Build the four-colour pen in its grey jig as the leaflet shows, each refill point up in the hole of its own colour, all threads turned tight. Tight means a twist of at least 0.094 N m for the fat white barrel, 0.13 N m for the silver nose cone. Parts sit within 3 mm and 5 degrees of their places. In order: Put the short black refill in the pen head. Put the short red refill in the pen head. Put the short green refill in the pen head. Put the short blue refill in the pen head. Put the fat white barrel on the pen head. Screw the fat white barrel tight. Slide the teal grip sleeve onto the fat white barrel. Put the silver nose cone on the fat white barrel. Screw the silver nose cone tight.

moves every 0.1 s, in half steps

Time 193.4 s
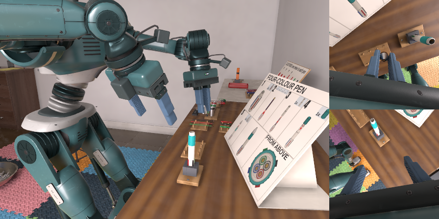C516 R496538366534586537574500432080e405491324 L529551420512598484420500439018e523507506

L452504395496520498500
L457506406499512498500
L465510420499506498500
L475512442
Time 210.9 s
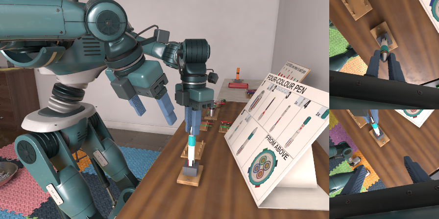C516 R496538366534586537574500432080e405492324 L518558397500600500540500408018e511512472

L500500500499612503500
L500500500499614503500
L500500500499614503500
L500500500499614503500
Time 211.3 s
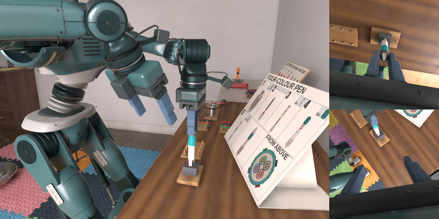C516 R496538366534586537574500432080e405492324 L518558397500600500456500410018e512509472

L500500500499614503500
L500500500499614503500e501496502
L500500500499614503500
L500500500499614503500
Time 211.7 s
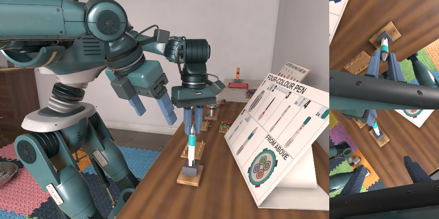C516 R496538366534586537574500432080e405491324 L518558397500600499406500466018e513507473

L500500500499614503500
L500500500499614503500
L500500500501616504500
L500500500501616504500
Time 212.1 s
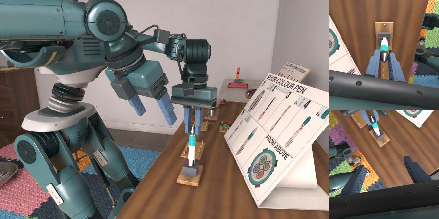C516 R496538366534586537574500432080e405491324 L518558397499600500420500560018e513505473

L500500500499614503500
L501500502499614503500
L501500502501614502500
L501498502501614502500
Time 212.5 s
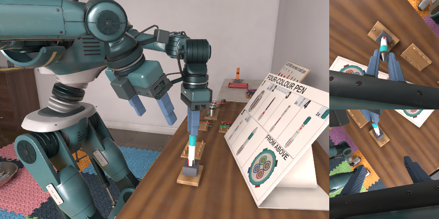C516 R496538366534586537574500432080e405491324 L518558397499600500494500600018e514503473

L500498500501616502500e499500498
L500500500501616502500
L501500502501614502500
L501500502501608502500
